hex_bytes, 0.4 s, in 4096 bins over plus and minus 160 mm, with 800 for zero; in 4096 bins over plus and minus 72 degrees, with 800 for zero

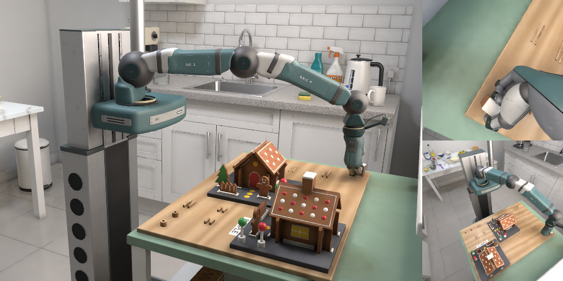R 489 467 1294, 41 78 48, -43 63 -65, 0, tips 4 20 121, 19 32 79, 5 34 78. Base. Camera 489, 1 28 96, 100 -2 0

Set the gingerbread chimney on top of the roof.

7AF7C465B7FF7F37F2FFF800800800800800800800800800800800800
